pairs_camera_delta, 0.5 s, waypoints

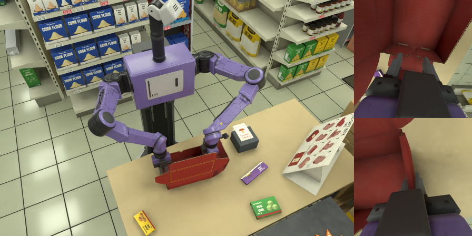R -69 301 1512, 13 88 46, -96 23 -17, 13. L 171 207 1504, 2 64 77, -29 -73 62, 56. Base. Camera 2181, -1 -64 -77

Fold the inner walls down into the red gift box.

R: position x=+1 y=+12 z=+12 rotation rx=-0.2 ry=-0.1 rz=-0.3 grip=-3 | L: position x=+1 y=+5 z=+5 rotation rx=+0.4 ry=+0.1 rz=-0.1 grip=+1 | base forward=+0 left=+0 turn_left=+0.0
